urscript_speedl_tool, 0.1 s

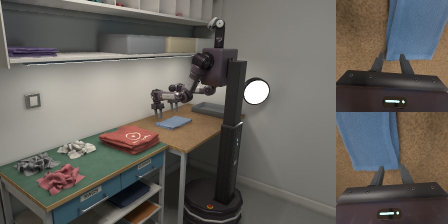R 83 632 2267, 14 99 -9, -80 17 58, 40. L -57 647 2077, 15 98 -11, 80 -19 -57, 40. Base. Camera 1517, 1 28 96, 100 -3 0

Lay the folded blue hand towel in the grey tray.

speedl(in_tool([0.003, 0.018, 0.075, 0.04, -0.02, 0.00]), a=5) # right
rq_move(163) # right
speedl(in_tool([-0.001, -0.004, 0.036, 0.00, 0.00, 0.00]), a=5) # left
rq_move(163) # left
set_base([0.000, 0.000, 0.00])
